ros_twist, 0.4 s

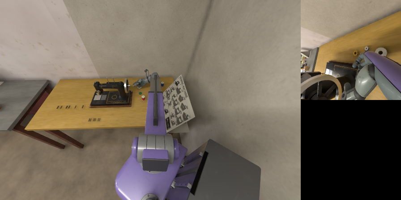R 573 -419 933, 42 90 -13, 65 -40 -64, 27, tips 16 15 107, 16 78 106, 6 36 87, -8 31 79, -18 32 70. Base. Head -55 52. Camera -2 107 1670, 35 -50 -79, -82 -58 0

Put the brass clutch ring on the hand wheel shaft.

twist: {linear: {x: 0.130, y: -0.041, z: -0.095}, angular: {x: -0.86, y: -0.41, z: 0.63}}
gripper: {position: 0.022}
thumb: {thumb_x: 0.000, thumb_y: 0.007, thumb_z: -0.001}
index: {index_x: 0.000, index_y: -0.003, index_z: 0.001}
middle: {middle_x: 0.003, middle_y: 0.000, middle_z: 0.000}
ring: {ring_x: 0.000, ring_y: 0.000, ring_z: 0.000}
little: {little_x: 0.000, little_y: 0.000, little_z: 0.000}
cmd_vel: {linear: {x: 0.000, y: 0.000}, angular: {z: 0.000}}
head: {pan: 0.00, tilt: 0.00}
